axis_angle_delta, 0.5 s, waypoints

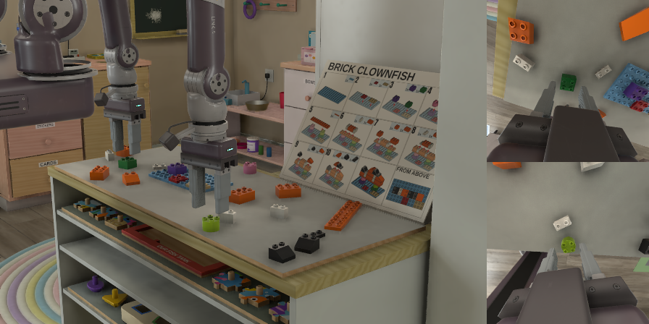R 291 -294 60, 1 0 -100, 25 -97 0, 46. L 395 195 59, 0 0 -100, 25 -97 0, 46. Base. Camera -455 -1345 472, 60 76 -25, 79 -62 -1

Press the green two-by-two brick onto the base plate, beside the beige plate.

right position: 0.0 0.0 0.0; rotation: 0.97 -0.22 -0.08 0.1
left position: 0.0 0.0 -3.0
base: 0.0 0.0 0.0
